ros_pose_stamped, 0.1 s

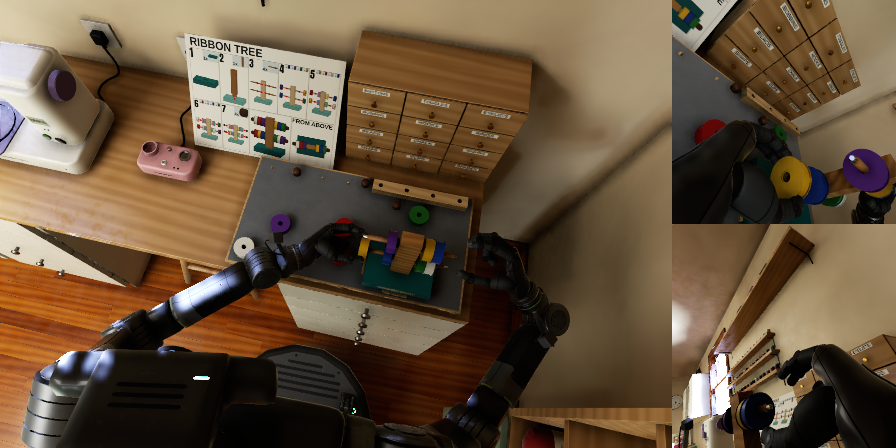R 400 -347 212, 7 100 0, 64 -4 77, 58, tips 15 10 124, 23 83 126, 6 83 125, -10 40 66, -21 39 60. L 414 -125 130, -8 -100 -2, -97 7 24, 42, tips 15 -18 124, 24 -75 126, 6 -74 125, -10 -43 56, -22 -41 51. Base. Camera 77 -132 1059, 38 7 -92, 18 -98 0
right_pose: {position: {x: 0.4000, y: -0.3473, z: 0.2117}, orientation: {x: -0.262, y: -0.657, z: -0.673, w: 0.219}}
right_gripper: {position: 0.0584}
right_thumb: {thumb_x: 0.0149, thumb_y: 0.0100, thumb_z: 0.1244}
right_index: {index_x: 0.0234, index_y: 0.0834, index_z: 0.1255}
right_middle: {middle_x: 0.0063, middle_y: 0.0832, middle_z: 0.1252}
right_ring: {ring_x: -0.0099, ring_y: 0.0398, ring_z: 0.0660}
right_little: {little_x: -0.0215, little_y: 0.0387, little_z: 0.0596}
left_pose: {position: {x: 0.4140, y: -0.1250, z: 0.1299}, orientation: {x: 0.547, y: -0.461, z: 0.408, w: 0.568}}
left_gripper: {position: 0.0416}
left_thumb: {thumb_x: 0.0151, thumb_y: -0.0178, thumb_z: 0.1244}
left_index: {index_x: 0.0236, index_y: -0.0749, index_z: 0.1255}
left_middle: {middle_x: 0.0058, middle_y: -0.0740, middle_z: 0.1254}
left_ring: {ring_x: -0.0099, ring_y: -0.0430, ring_z: 0.0557}
left_little: {little_x: -0.0216, little_y: -0.0414, little_z: 0.0513}
base: {forward: 0.0000, left: 0.0000, turn_left: 0.000}

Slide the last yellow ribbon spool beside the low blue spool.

right_gripper: {position: 0.0586}
right_thumb: {thumb_x: 0.0149, thumb_y: 0.0101, thumb_z: 0.1244}
right_index: {index_x: 0.0233, index_y: 0.0834, index_z: 0.1256}
right_middle: {middle_x: 0.0061, middle_y: 0.0830, middle_z: 0.1252}
right_ring: {ring_x: -0.0099, ring_y: 0.0398, ring_z: 0.0659}
right_little: {little_x: -0.0213, little_y: 0.0387, little_z: 0.0597}
left_pose: {position: {x: 0.4132, y: -0.1312, z: 0.1311}, orientation: {x: 0.549, y: -0.459, z: 0.410, w: 0.566}}
left_gripper: {position: 0.0272}
left_thumb: {thumb_x: 0.0174, thumb_y: -0.0473, thumb_z: 0.1165}
left_index: {index_x: 0.0218, index_y: -0.0593, index_z: 0.1224}
left_middle: {middle_x: 0.0063, middle_y: -0.0595, middle_z: 0.1212}
left_ring: {ring_x: -0.0102, ring_y: -0.0424, ring_z: 0.0557}
left_little: {little_x: -0.0212, little_y: -0.0414, little_z: 0.0512}
base: {forward: -0.0001, left: 0.0002, turn_left: 0.001}
